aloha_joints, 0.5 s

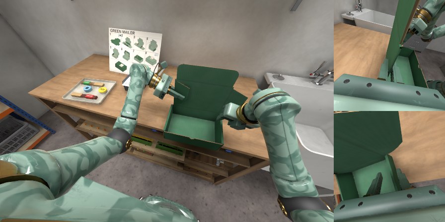R joints 43 18 -28 122 89 -146 107, 503 -133 908, 41 17 -90, -4 -98 -20, 40. L joints 46 1 2 87 116 -129 -15, 555 68 949, 3 -91 -41, -100 -2 -1, 9. Torso joints 266. Base. Head 17 50. Camera 170 23 1297, 61 19 -77, 29 -96 0
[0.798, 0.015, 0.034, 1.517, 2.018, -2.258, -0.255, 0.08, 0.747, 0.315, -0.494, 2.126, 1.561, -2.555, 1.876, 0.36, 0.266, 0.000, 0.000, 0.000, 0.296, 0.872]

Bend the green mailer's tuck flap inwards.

[0.799, 0.015, 0.034, 1.517, 2.019, -2.258, -0.254, 0.04, 0.837, 0.493, -0.246, 1.963, 2.116, -2.248, 2.030, 0.68, 0.266, 0.000, 0.000, 0.000, 0.295, 0.872]
